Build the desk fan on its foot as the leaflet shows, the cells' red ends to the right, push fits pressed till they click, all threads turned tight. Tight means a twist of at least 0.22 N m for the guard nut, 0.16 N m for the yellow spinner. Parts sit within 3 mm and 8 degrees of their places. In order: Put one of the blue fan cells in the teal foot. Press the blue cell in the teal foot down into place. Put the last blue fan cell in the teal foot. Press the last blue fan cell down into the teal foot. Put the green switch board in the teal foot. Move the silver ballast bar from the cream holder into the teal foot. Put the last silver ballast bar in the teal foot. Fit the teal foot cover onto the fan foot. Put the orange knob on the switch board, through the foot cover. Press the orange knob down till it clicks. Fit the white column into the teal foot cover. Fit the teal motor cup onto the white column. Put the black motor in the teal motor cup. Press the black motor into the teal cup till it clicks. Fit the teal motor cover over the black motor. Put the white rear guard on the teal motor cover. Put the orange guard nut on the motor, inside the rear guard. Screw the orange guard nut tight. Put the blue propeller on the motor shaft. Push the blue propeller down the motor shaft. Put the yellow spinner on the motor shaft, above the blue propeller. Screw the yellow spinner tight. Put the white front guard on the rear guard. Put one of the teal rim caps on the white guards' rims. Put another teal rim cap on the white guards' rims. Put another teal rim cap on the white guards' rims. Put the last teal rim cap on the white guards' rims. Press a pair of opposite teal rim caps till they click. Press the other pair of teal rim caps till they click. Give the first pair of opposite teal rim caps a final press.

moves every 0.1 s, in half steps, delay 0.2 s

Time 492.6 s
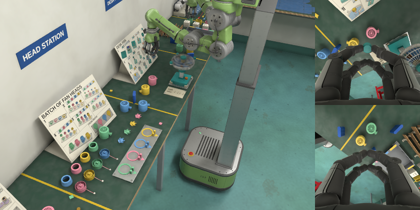C540 R574729787500600500462500592000t519494646i518507646m482506646r482493646e604694725 L501739659500600500582500557013t518514646i518485645m482495646r482504646e558691615

B439502502
B444502502
B451502502
Ri500497499 B459502502
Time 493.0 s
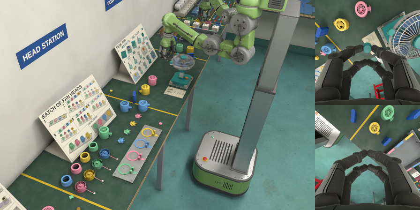C540 R598729775500600500461500592000t519494646i518507646m482506646r482493646e629694713 L526739646500600500581500558013t518514646i518485645m482495646r482504646e584691602

B469501502
B481501501
Ri500497498 B492500500
hold
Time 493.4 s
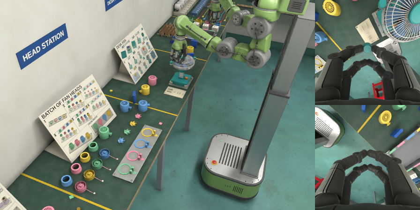C540 R613729767500600500460500592000t519494646i518507646m482506646r482493646e645694705 L541739638500600500581500558013t518514646i518485645m482495646r482504646e600691594

hold
hold
hold
hold
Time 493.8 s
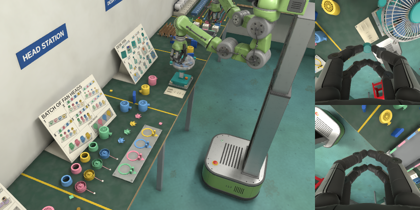C540 R612730768500600500461500592000t519494646i518507646m482506646r482493646e647694704 L540740639500600500581500558013t518514646i518485645m482495646r482504646e602691594

hold
hold
hold
hold
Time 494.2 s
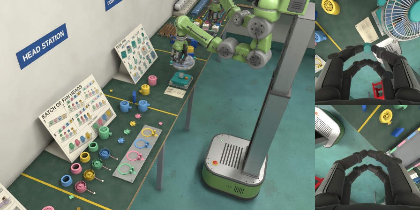C540 R613729767500600500461500592000t519494646i518507646m482506646r482493646e647694704 L542739638500600500581500558013t518514646i518485645m482495646r482504646e603691593

L514506503
L535510507
Rr500504499 L556514513500508500500
L570516518500516500500
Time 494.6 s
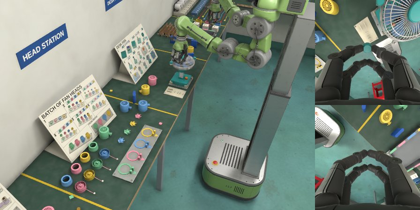C540 R612729768500600500461500592000t519494646i518507646m482506646r482493646e647694704 L543741639500600500581500558013t518514646i518485645m482495646r482504646e603692593

Ri500496499 L579512522500526500500
Re498498502 L579506524502532500500e539520489
L556524515502524500500
L529546506500510498500
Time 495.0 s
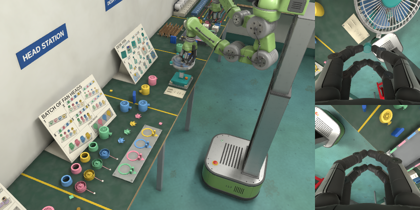C540 R613729768500600500461500592000t519494646i518507646m482506646r482493646e647694704 L559743644499600500589501545013t518514646i518485645m482495646r482504646e612695591

L512546500
L502536498
L500520498
hold
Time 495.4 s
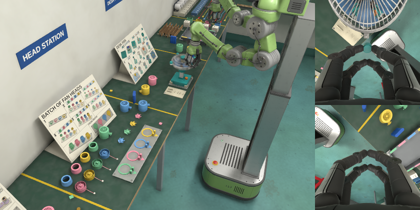C540 R613729768500600500461500592000t519494646i518507646m482506646r482493646e647694704 L565752646500600500592500539013t518514646i518485645m482495646r482504646e616700589

L503498496
hold
hold
hold
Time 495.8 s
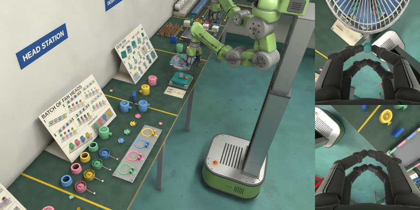C540 R613729768500600500461500592000t519494646i518507646m482506646r482493646e647694704 L565754646500600500592500539013t518514646i518485645m482495646r482504646e616702589

L492502511
L485504524
L488506518
L495508505
L500510498
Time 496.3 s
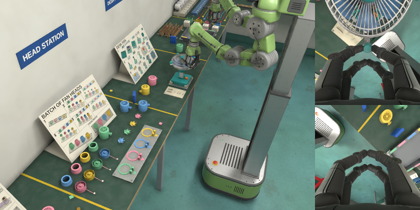C540 R613729767500600500461500592000t519494646i518507646m482506646r482493646e647694704 L563754649500600500592500539013t518514646i518485645m482495646r482504646e614702592

L503510496
hold
hold
L500500498
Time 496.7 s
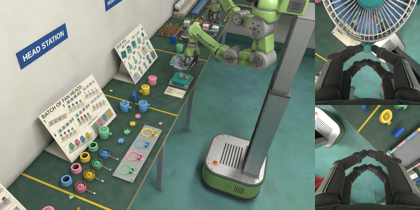C540 R613729768500600500461500592000t519494646i518507646m482506646r482493646e647694704 L562756650500600500592500539013t518514646i518485645m482495646r482504646e613702592

Rr500503499
hold
hold
L503502496
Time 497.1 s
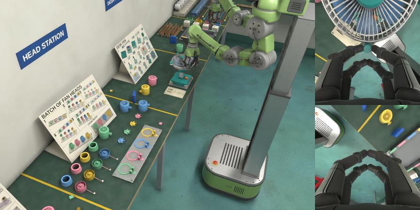C540 R613729768500600500461500592000t519494646i518507646m482506646r482493646e647694704 L562757650500600500592500539013t518514646i518485645m482495646r482504646e613703592

L502504498
L502502498
L502500498
hold
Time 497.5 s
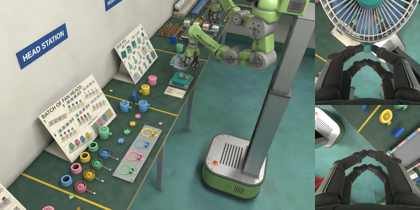C540 R613729768500600500461500592000t519494646i518507646m482506646r482493646e647694704 L562758650500600500592500539013t518514646i518485645m482495646r482504646e614703592

Lt500486494i500520492m500521489r500478488
Lt500497499i500505499m500505498r500494498
Lt500501500i500499500m500499500r500501500
Lt500502500m500499500r500501500
Li500499499m500499499r500502499
Lt500502499i500498499m500498499r500502499
Lt500506500i500494500m500492500r500508500
Li500493501m500488501r500513500
Lt500503501i500495501
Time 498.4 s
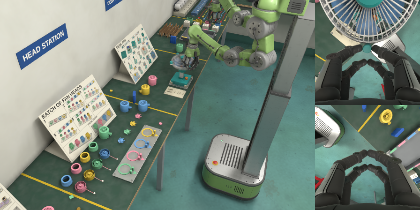C540 R613729768500600500461500592000t519494646i518507646m482506646r482493646e647694704 L563758650500600500592500539019t518517646i518481646m482492646r482507646e614703592

Lt500500501i500499501
Li500502500
Lt500499500i500504500
hold
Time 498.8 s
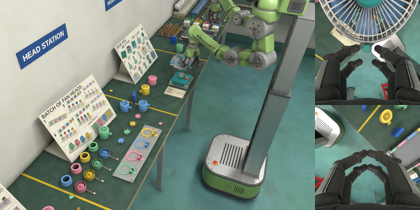C540 R613729768500600500461500592000t519494646i518507646m482506646r482493646e647694704 L563758650500600500592500539030t518521646i518476646m482481647r482519646e614703592

hold
R487498483500494500500 L502478498
R468498465500488500500 L502458498500498500500
R449498447500480500500e486492471 L501446496500484500500e497486504
R435498436500472500500 L503444495500468500500t500497500i500502500m500504499r500497500
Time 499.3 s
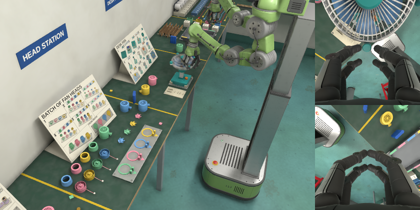C540 R610729766500600500458500591000t519494646i518507646m482506646r482493646e646694703 L563754650500600500592500539025t518520646i518479646m482480647r482520646e614702592

R427498426500464500500 L507452497500456500500t500495500i500504500m500506499r500495500
R424500423500458500500e485504483 L514468501500448500500i500504500m500506500e501480504
R423498425500456502500 L522486504500446500500t500495500i500504500m500505500r500495500
R423498425500454502500 L524506505500448500500t500495500i500504500m500504500r500495500
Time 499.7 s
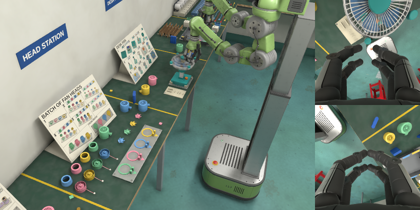C540 R595729751500600500438500578000t519494646i518507646m482506646r482493646e642693696 L564744650500600500579500562019t518517646i518482646m482484646r482517647e613699593

R424498423500452500500 L516522501500452500500t500495500i500504500m500505500r500495500
R424496423500450500500 L508528500500458500500t500495500i500505500m500505500r500495500
R421494425500448502500 L502530498500470500500t500495500i500505500m500505500r500495500
R421492425498448502500 L500528498500482500500t500495500i500505500m500505500r500495500
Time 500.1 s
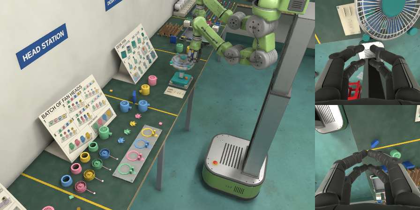C540 R580729737501600501417500555000t519494646i518507646m482506646r482493646e636693691 L567745651499600500553500585010t518512646i518486646m482488647r482512647e615700592

R423490425498450502500 L501516496t500495500i500505500m500505500r500495500
R425488426500452502500 Li500505500r500496500
R426494424500452502500 Li500505500
R427506426500454502500 Lt500494497i500509496m500510495r500490495
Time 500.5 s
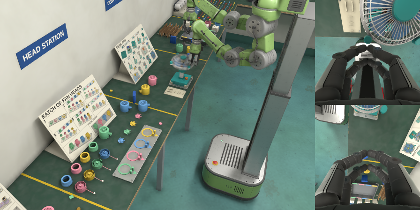C540 R560728719500600500401500514000t519494646i518507646m482506646r482493646e626690686 L567751651500600500539501592000t518505647i518491647m482493647r482507647e615704592

R437536436500458502500 Lt500495498i500506497m500507497r500493497
R451564449500460502500 Lm500507497
R469580469500466502500 Lr500493497
R487578485500474502500 Lt500496498r500494497
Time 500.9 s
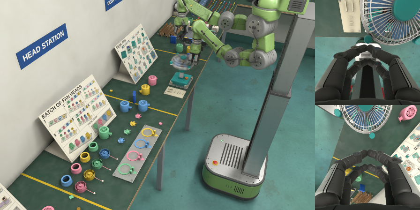C540 R545733705501600500402501480000t519494646i518507646m482506646r482493646e616690682 L567751651499600500539500592000t518505647i518493647m482494647r482506647e615704592

R497564495500484502500m500496499
R502546500500490502500 Lm500506497
R504524501r500504498 Lt500497498
Rm500496498 Li500505497
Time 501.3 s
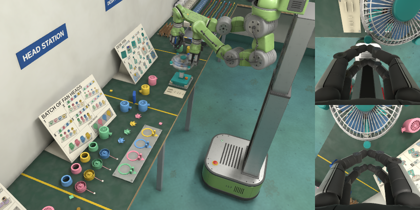C540 R541747701501600500407501464000t519494646i518507646m482506646r482493646e614697680 L567751651500600500539500592000t518505647i518492647m482494647r482506647e615704592

Li500505498
Lr500495498
R502498498 L500500500i500504498
R503502495 L496502501m500505498
R504504491 L491504502t500497499
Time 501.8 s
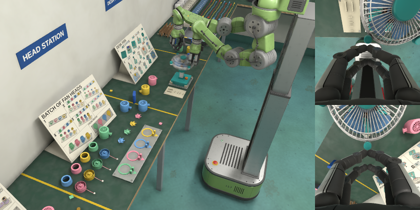C540 R541751701500600500408500462000t519494646i518507646m482506646r482493646e615699680 L567751651500600500539500592000t518505646i518492647m482494647r482506647e615704592

R506508489502500500500 L489506504
R506510489r500503499 L491510504
R504510493 L496510501
R501508496 L498510500
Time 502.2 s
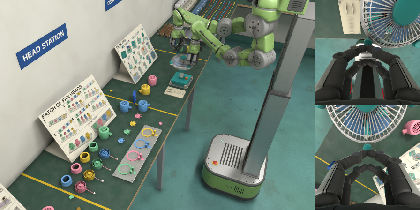C540 R542752700500600500408500462000t519494646i518507646m482506646r482493646e616700679 L565752652500600500539500592000t518505646i518492646m482494647r482506647e614704593

R502506498 L502508498r500496497
R502506498 L502506498t500498498m500504497
R502504500500500502500 L502504498
R502504498t500506497i500491496m500491496r500509496 L502504498t500494497i500509496m500509495r500490496
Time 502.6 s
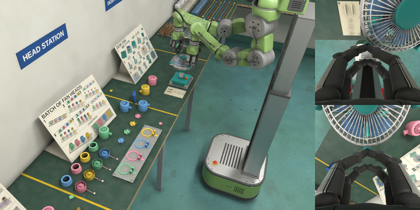C540 R542754699500600500408500462000t519494646i518507646m482506646r482493646e616701678 L564754652500600500539500592000t518505646i518492646m482494647r482507647e614705594

Rt500515492i500480489m500480489r500520489 L502504498500500498500t500485493i500521490m500521489r500478489
Rt500522487i500470480m500470481r500530481 Lt500478487i500530481m500531480r500469480
R502502500t500521488i500470481 Lt500479488
Li500530482r500470481
